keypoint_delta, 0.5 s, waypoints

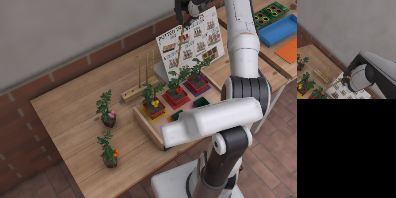R 140 786 923, -5 100 6, -69 -8 72, 0, tips 21 54 176, 23 78 178, 9 64 89, -14 61 80, -31 60 72. Base. Camera 2119, 0 82 58, 100 0 0

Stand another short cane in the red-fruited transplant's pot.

R504504506504500497498499504t502510497i501491497m500499500r500500500l501500500 B500500500
